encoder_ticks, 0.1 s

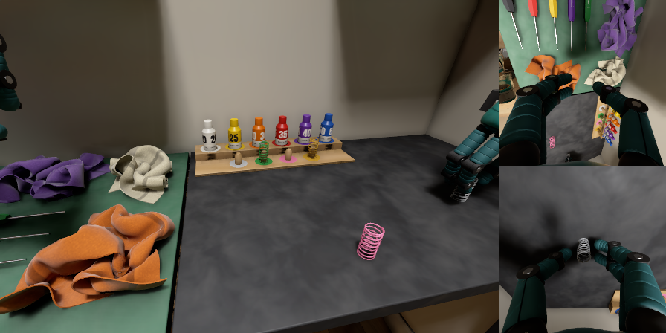R joints 51 103 -57 114 87 -54 -59, 398 -453 43, 12 0 -99, 1 100 0, 33, tips 0 -26 146, 12 25 147, -12 25 147. L joints 115 73 -89 132 -101 73 84, 444 160 183, 34 -2 -94, 94 -6 34, 30, tips 0 24 145, 12 -24 146, -12 -23 146. Torso joints 431. Base. Head -14 29. Camera 191 -22 234, 85 -22 -48, -25 -97 0
2631,3222,1397,3346,3040,1430,1382,33,0,-26,146,12,25,147,-12,25,147,3356,2882,1039,3554,894,2882,2999,30,0,24,145,12,-24,146,-12,-23,146,431,0,0,2048,1886,2374

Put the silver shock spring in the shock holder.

2633,3217,1398,3342,3039,1426,1382,18,0,-20,146,12,14,147,-12,14,147,3356,2882,1039,3554,894,2882,2999,30,0,24,145,12,-23,146,-12,-23,146,431,0,0,2048,1886,2373
